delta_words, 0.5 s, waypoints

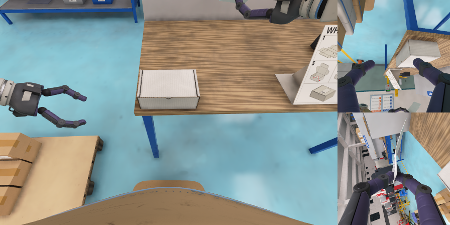R 177 153 440, -55 24 80, -7 94 -33, 0, tips 0 -5 145, 0 6 146. L -261 374 248, 68 71 18, -26 0 97, 70, tips 0 43 145, 0 -43 145. Base. Head 0 57. Camera 538, 0 84 54, 100 0 0

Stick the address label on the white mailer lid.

R left 24 down 33 near 5 tipaway 0t500514492i500477487 L right 18 up 2 away 33 tipaway 0 close 1t500499500i500501500
